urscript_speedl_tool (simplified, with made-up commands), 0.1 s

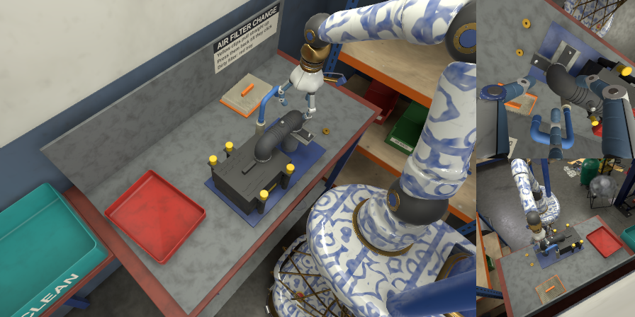R 194 668 618, -1 100 1, -69 0 -73, 72, tips 0 -44 147, 38 22 147, -38 22 147. Base. Camera 1725, 1 85 53, 100 -1 0

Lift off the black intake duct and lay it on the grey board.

speedl(in_tool([0.000, 0.000, 0.000, 0.00, 0.00, 0.00]), a=5)
rq_move(126)
set_thumb([0.000, 0.000, 0.000])
set_index([0.000, 0.000, 0.000])
set_middle([0.000, 0.000, 0.000])
set_base([0.000, 0.000, 0.00])
